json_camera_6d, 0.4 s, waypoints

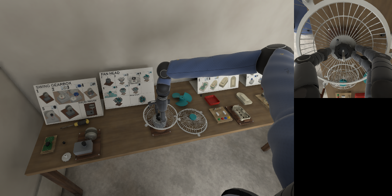R 90 123 952, 0 70 72, -14 -71 69, 68, tips 0 -46 177, 15 46 178, -15 43 178. Base. Camera 888, 0 -71 -71
{"arm": {"position": [0.090, 0.123, 0.952], "rotation": [-0.990, 0.104, -0.096, -0.142, -0.709, 0.691], "gripper": 0.068, "thumb": [0.000, -0.046, 0.177], "index": [0.015, 0.046, 0.178], "middle": [-0.015, 0.043, 0.178]}, "base": [0.000, 0.000, 0.000]}

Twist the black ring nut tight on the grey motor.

{"arm": {"position": [0.091, 0.122, 0.953], "rotation": [-0.738, 0.473, -0.480, -0.674, -0.532, 0.512], "gripper": 0.067, "thumb": [0.000, -0.046, 0.177], "index": [0.015, 0.044, 0.178], "middle": [-0.015, 0.043, 0.178]}, "base": [0.000, 0.000, 0.000]}
